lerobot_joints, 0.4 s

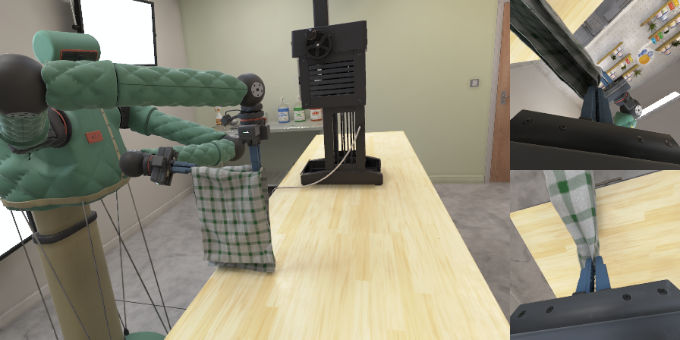R joints 109 43 -109 96 -78 82 -127, 835 -228 1261, 0 0 -100, 4 100 0, 4. L joints 70 6 -90 121 -17 -111 29, 635 -217 1259, 99 -5 -9, 10 58 81, 3. Torso joints 861. Camera 1092 -1110 1499, -28 93 -26, 96 26 -10
{"right_j1.pos": 108.8, "right_j2.pos": 42.6, "right_j3.pos": -109.1, "right_j4.pos": 96.0, "right_j5.pos": -77.7, "right_j6.pos": 82.2, "right_j7.pos": -127.2, "right_grip.pos": 4, "left_j1.pos": 69.8, "left_j2.pos": 6.2, "left_j3.pos": -90.1, "left_j4.pos": 121.0, "left_j5.pos": -16.6, "left_j6.pos": -111.1, "left_j7.pos": 29.0, "left_grip.pos": 2, "t1.pos": 860.6}

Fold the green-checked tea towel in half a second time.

{"right_j1.pos": 108.8, "right_j2.pos": 42.6, "right_j3.pos": -109.1, "right_j4.pos": 96.0, "right_j5.pos": -77.7, "right_j6.pos": 82.1, "right_j7.pos": -127.2, "right_grip.pos": 4, "left_j1.pos": 69.8, "left_j2.pos": 6.2, "left_j3.pos": -90.1, "left_j4.pos": 121.0, "left_j5.pos": -16.6, "left_j6.pos": -111.2, "left_j7.pos": 29.0, "left_grip.pos": 0, "t1.pos": 860.6}
